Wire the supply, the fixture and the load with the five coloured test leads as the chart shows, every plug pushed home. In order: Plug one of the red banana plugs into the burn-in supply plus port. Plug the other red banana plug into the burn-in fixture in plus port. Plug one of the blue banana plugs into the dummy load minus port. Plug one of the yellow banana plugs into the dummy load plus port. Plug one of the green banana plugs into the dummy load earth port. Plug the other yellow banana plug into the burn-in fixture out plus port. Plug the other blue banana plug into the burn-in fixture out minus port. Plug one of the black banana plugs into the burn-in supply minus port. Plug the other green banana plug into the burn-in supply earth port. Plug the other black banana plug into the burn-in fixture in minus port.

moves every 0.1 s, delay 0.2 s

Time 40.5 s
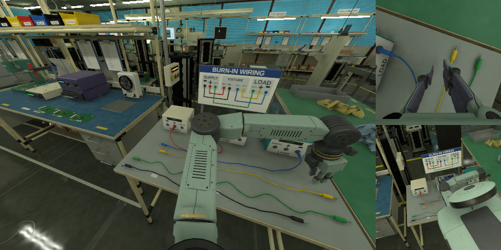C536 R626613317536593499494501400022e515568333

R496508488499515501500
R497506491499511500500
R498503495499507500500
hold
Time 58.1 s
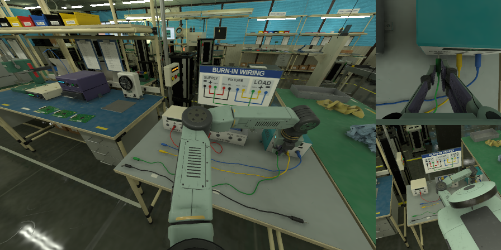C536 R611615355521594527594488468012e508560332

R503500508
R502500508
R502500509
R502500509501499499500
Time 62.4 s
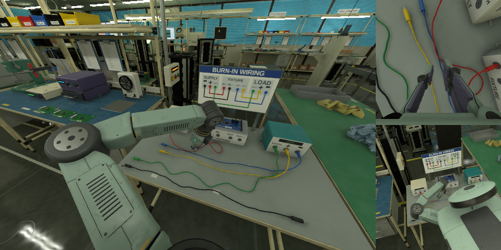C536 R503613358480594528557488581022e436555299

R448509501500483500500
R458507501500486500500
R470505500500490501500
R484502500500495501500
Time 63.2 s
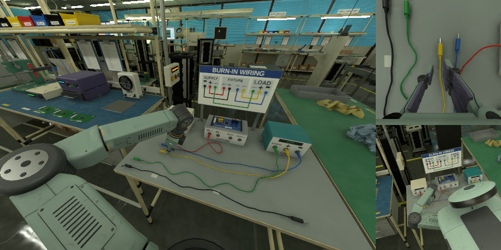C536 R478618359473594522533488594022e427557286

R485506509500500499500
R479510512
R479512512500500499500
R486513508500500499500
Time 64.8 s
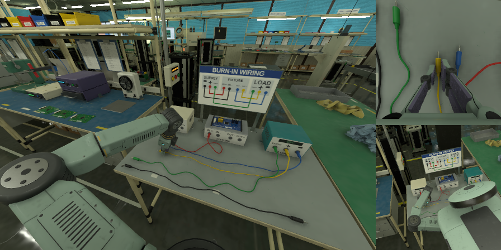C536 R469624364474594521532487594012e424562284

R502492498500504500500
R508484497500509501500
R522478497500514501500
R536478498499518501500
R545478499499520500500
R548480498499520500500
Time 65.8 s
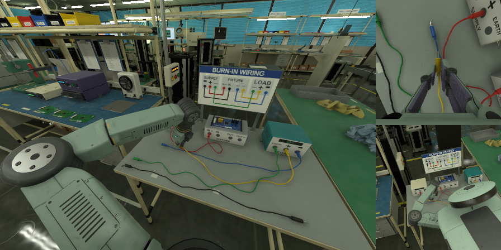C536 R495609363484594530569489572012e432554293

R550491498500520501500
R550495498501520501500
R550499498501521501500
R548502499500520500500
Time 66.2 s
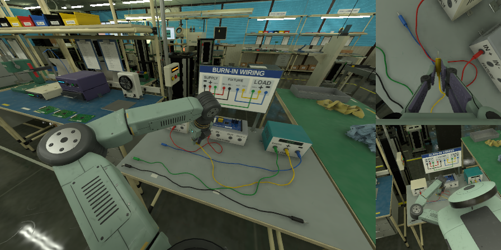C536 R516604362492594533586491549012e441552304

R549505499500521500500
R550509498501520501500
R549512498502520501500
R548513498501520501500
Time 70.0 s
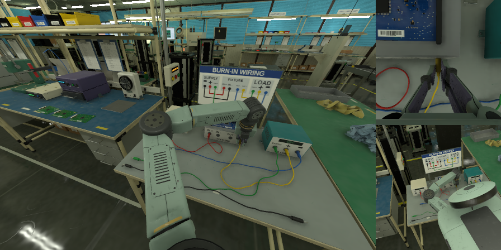C536 R571616372514595528594496468012e476562328

R500501499
R500500499501500499500
R499498499
R495491495500498500500
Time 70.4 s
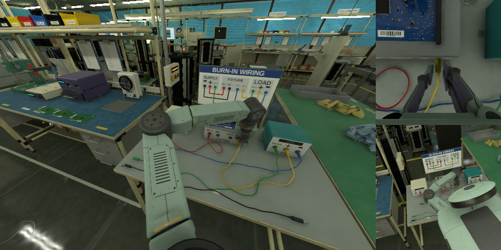C536 R571616372514595529594496467022e476561328

R489484490500496500500
R477483489500491499500
R464488490500485499500e473493487
R457491491500481499500
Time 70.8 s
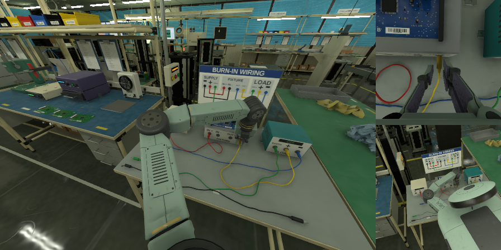C536 R568611369514594530596495471022e471558326

R455492491500480499500
R455491491500480499500
R455492492500480499500
R455493493500480499500
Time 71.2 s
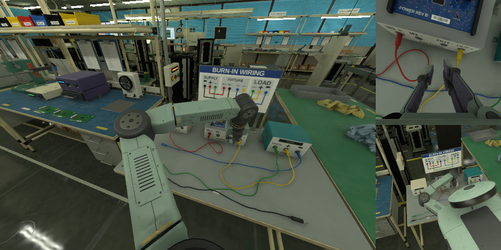C536 R551608366508594533600493497022e458555318

R456496494499480499500
R457497496499480499500
R457499497500480499500
R458501500500480499500
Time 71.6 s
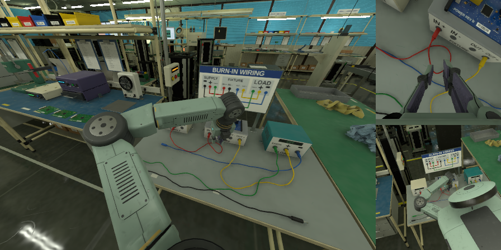C536 R533605363500594534596491525022e447553309

R457504501500480499500
R457506504500480500500
R457509505500480500500
R459511508500480500500e487506487
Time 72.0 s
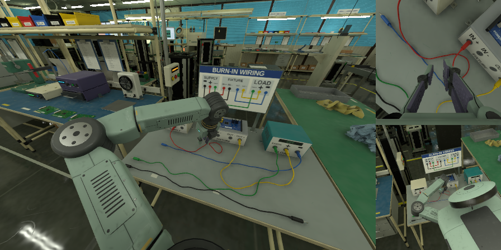C536 R515606363492594533585489551022e439552300

R459513509501480500500
R459514511501481500500
R460514511501481500500
R460515512500481500500
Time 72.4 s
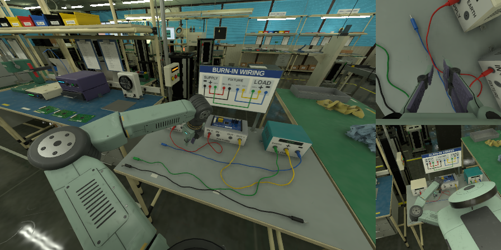C536 R500609366484594531570489570022e434554296

R464514511500482500500
R470511509500485500500
R479508506501489500500
R490504503
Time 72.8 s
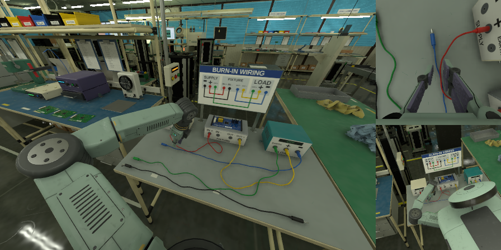C536 R482616371477594525547488588022e431557293

hold
R500500500500500501500
hold
R499500500
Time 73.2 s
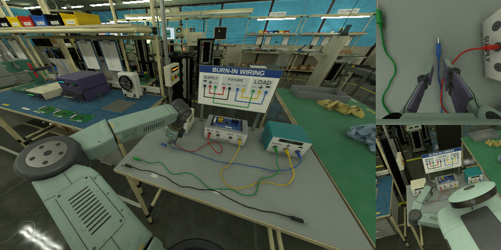C536 R478618372475594524541487591022e431557293

R492502503
R485505507500500499500
R480509511
R480511511499500499500
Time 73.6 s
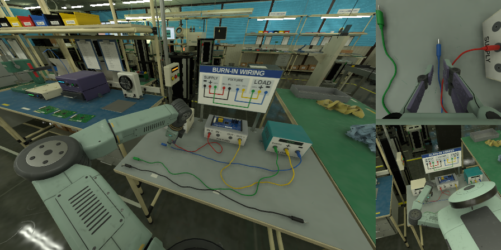C536 R476618373474594524541488591022e430558292

R486512508
R492513505
R498508502
hold
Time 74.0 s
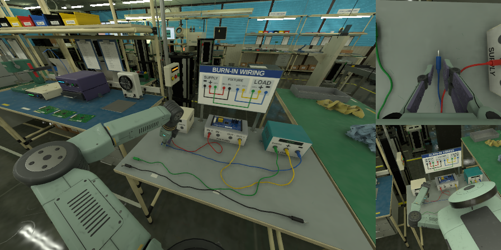C536 R470623377476594523540488591022e429561292

hold
R500500500500500500478
hold
hold
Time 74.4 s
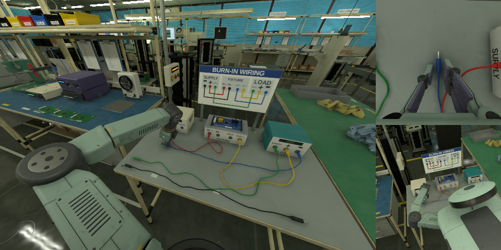C536 R469624377476594523540488591022e429561292

hold
hold
hold
hold
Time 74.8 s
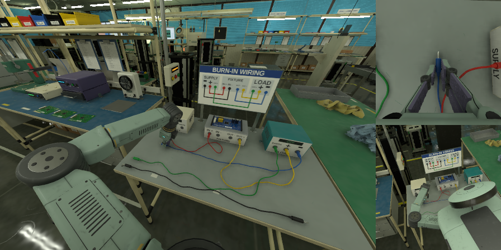C536 R469624377476594523540488591012e429562292

hold
R502493498500504500500
R506485496500508500500
R517479495500513501500
R530479494500516501500
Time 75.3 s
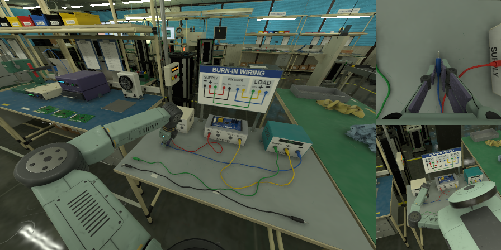C536 R470621376477594525545488588012e428560290

R540478494499519501500
R543479494499519501500
R545479494499519501500
R547481493499520500500
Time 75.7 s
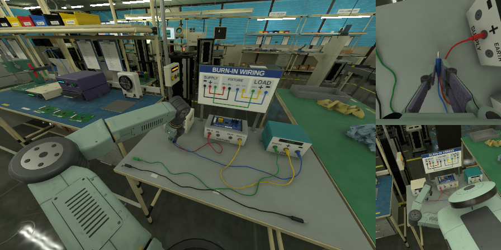C536 R482613374481594529563489577012e430557291

R545483494499520500500
R546486494500520500500
R545491494500519501500
R544495494500519501500
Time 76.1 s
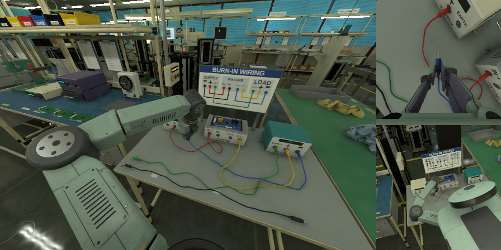C536 R503605371490594533584491554012e437553298

R545498494500519501500
R543502494500519501500e516505519
R543506493501519501500e517507520
R544509493501519501500
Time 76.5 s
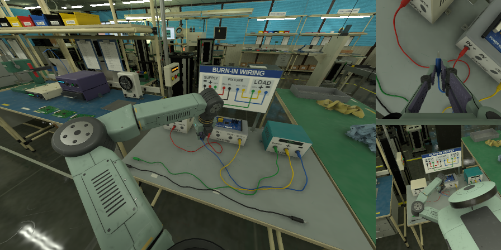C536 R521604368497594534595493529012e443552306

R544512494501519501500
R544514494501519502500
R543515494501519502500
R543514495501520501500
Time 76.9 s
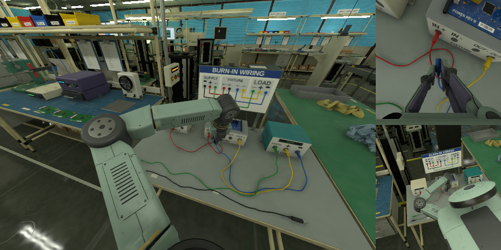C536 R539609366504593536600495503012e452555314

R535513501500519501500
R528512508500517501500
R517509512501514501500
R509505512501510500500
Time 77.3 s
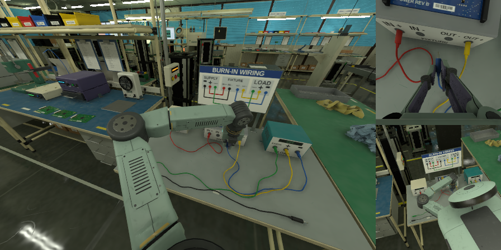C536 R554615366511593534597498476012e461559321

R503502508
hold
hold
hold
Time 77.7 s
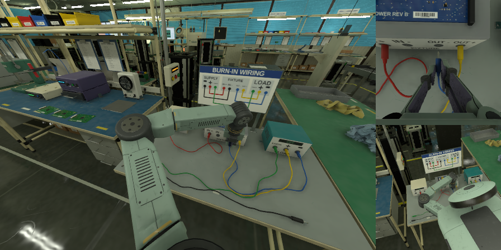C536 R557616369514593534595498468012e462561322

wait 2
R500500501
R501499503499500501500
R502499504
R502499504498499501500
R501499503
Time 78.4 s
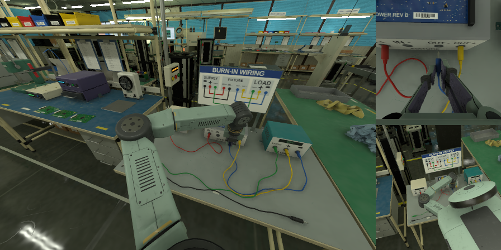C536 R557616370513593533595498468012e463561322

R501499504499499500500
R502499504499500500500
R502500505
R502500505
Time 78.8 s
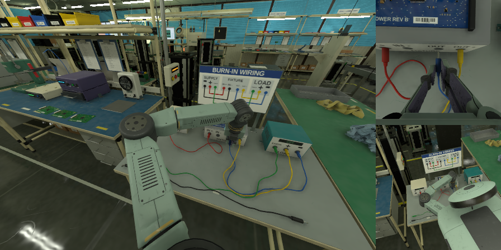C536 R558616371512594532595498469012e464560323

R502500506
R502500506
R502500506
R502500507
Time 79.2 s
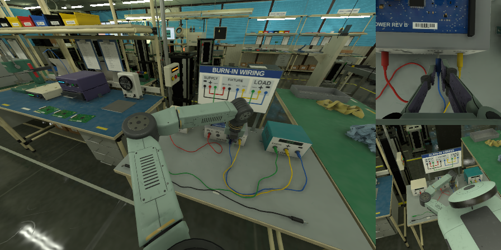C536 R558616373512595530595498469012e466561324

R502500507
R502500507
R503500509
R503500509
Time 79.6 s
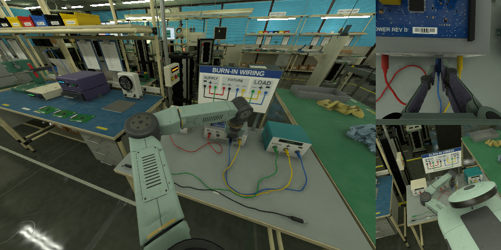C536 R559616375512595530595498469012e468561325

hold
hold
R501500503
R500500501502499499510
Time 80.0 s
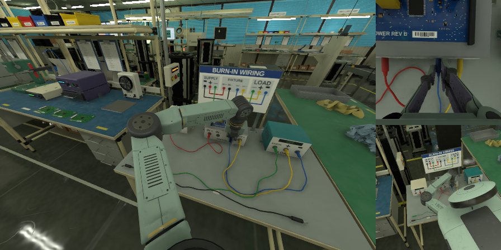C536 R560616376511595529595498468012e468561325

hold
R500500500
hold
R499498499
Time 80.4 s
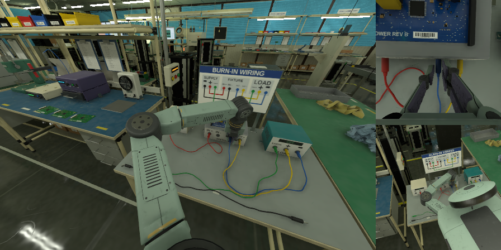C536 R559616376512594531595498469021e468561325

R495491494500499500500
R488484489500497500500
R472485485500491499500
R456492484499484499500
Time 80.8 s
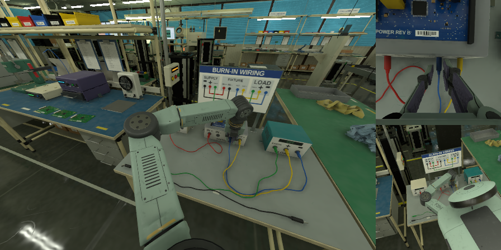C536 R557612374511594531596498471022e465559323

R446496483499480499500
R444495483499480499500
R446496483499480499500e462497469
R444497483499479499500e464498467
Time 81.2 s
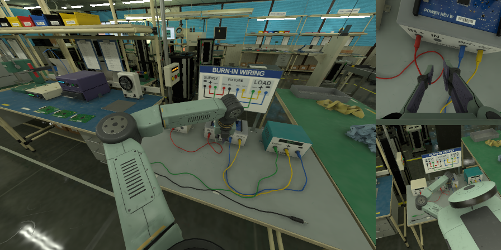C536 R541610368506594533600496491022e455556316

R445498483499480499500e466498465
R443498482499479499500e467498462
R444499482500480499500
R444501483500480499500
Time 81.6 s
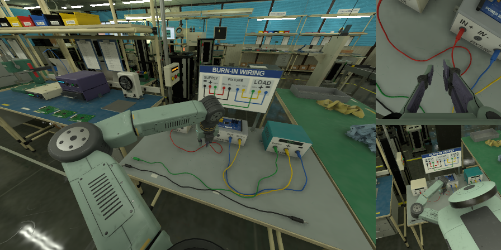C536 R515608360498594533597494524022e436555298

R444503483500480500500
R445504483500480500500
R445506483500480499500
R445507483500481499500
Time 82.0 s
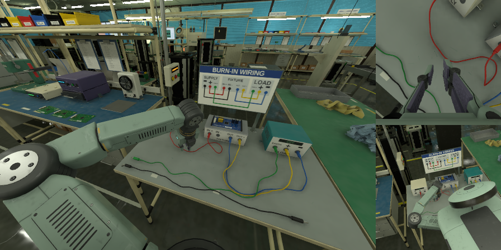C536 R492609353490594532586492550022e425555281

R445508483500481500500
R445509482501481500500
R444510482501481500500
R445510483501481499500
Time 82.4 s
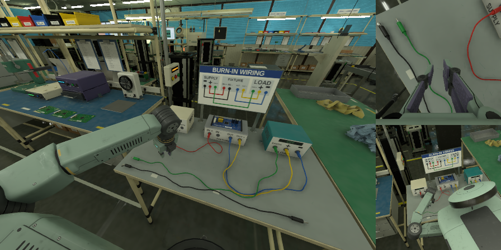C536 R472611347484594530572491569022e419557267

R447510483501481499500
R449510484501482500500
R459508486501486500500
R471506491500490500500
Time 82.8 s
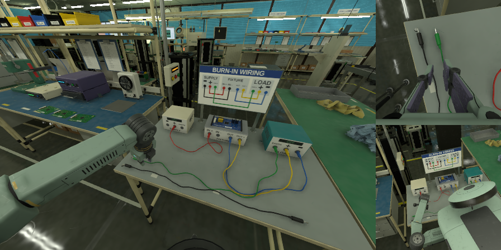C536 R447616339477594526548488587022e415561246

R484503495
R495501498500498501500
hold
hold
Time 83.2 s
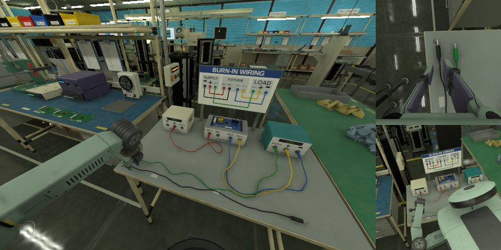C536 R439618337475594524540488591022e415563241

R493502505500497500500
R487505509499495499500
R483510511499494499500
R483512510499494499500
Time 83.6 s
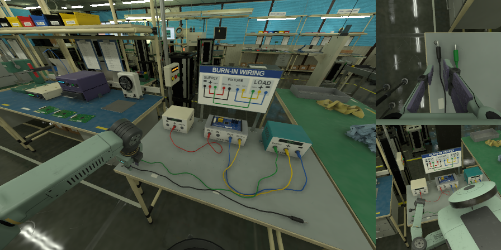C536 R437618338474594523537488592022e415563242

R488513507500496499500
R494512504
R498507502
hold
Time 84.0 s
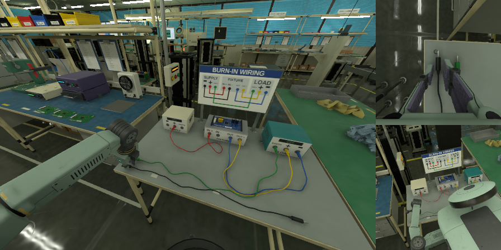C536 R432624341474594520532488594022e414565245

R500500500
R500500499500500500478
hold
R500500500
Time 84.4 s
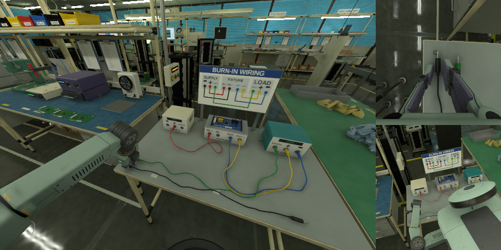C536 R432624342474594521532488594022e414566245

hold
hold
hold
hold
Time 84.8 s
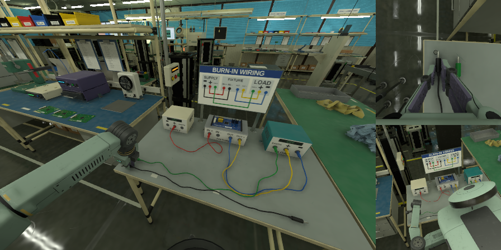C536 R432624342474594521532488594012e414566245

hold
R502493499500504501500
R505485499500509502500
R509479506499514502500
R512478516498517502500
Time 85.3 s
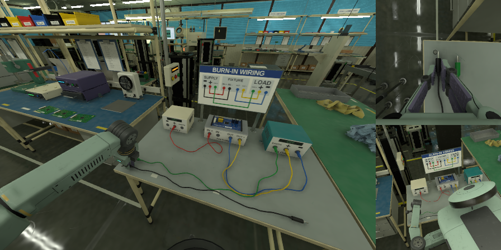C536 R433621341474594522537488592012e414564244

R514479524498520502500
R514480526498520503500
R514481527499520503500
R515481529499521503500
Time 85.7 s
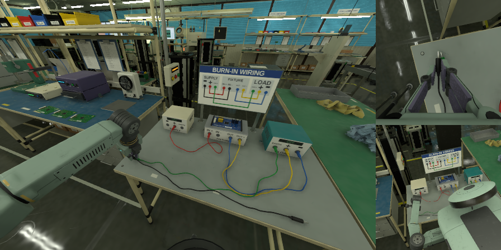C536 R438613349477594526560493580012e415561251

R515484528499520503500
R515486528499520503500
R515489528499520503500
R515493528499520503500
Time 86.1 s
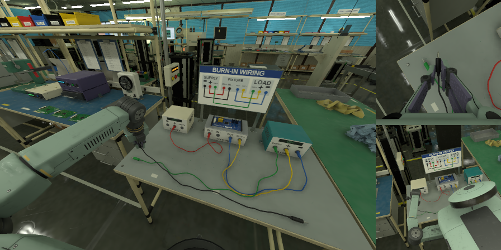C536 R443606360481594529579497562012e417559259

R515497528500520503500
R515501529500521504500
R514505528500520504500
R515507529500520504500
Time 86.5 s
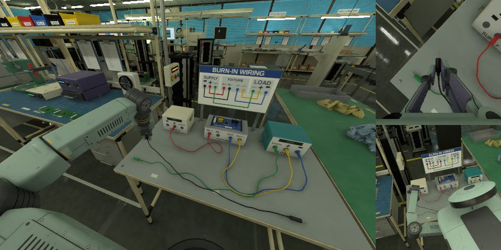C536 R450604373486593533594502533012e420559272

R515511529501520504500
R516513529501520505500
R515515528501519504500
R515515528501520504500
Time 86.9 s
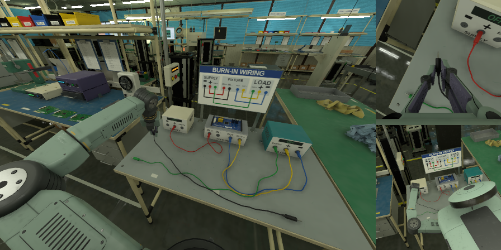C536 R456608385491593536600508505012e423562282

R514514529501520504500
R513513529501519504500
R510509524500514504500
R507506518500511503500
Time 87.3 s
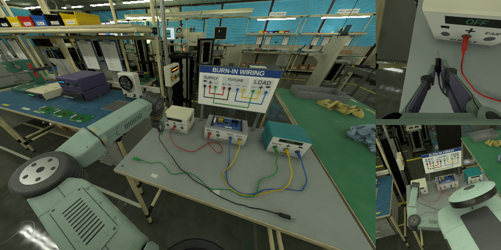C536 R462614396496592539597514478012e427566291

R504503510
R501501503501502500500
R500500500
hold
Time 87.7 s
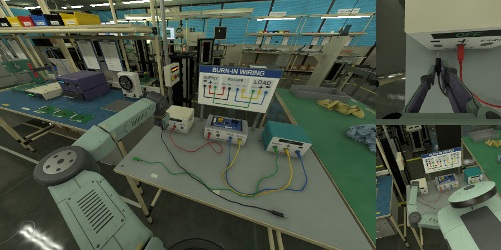C536 R464616401497592539594516468012e429568295

hold
R500500501499500500500
R501499503
R501499504498500501500
R501499504498499501500
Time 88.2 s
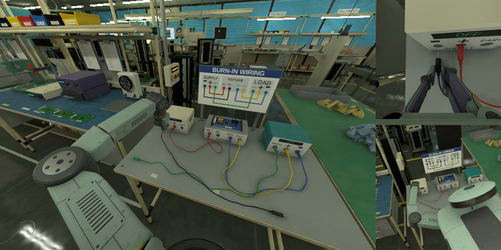C536 R464616402498592539594516468012e430568296

R502499504498500501500
R501499504498500501500
R501500504
R502500505
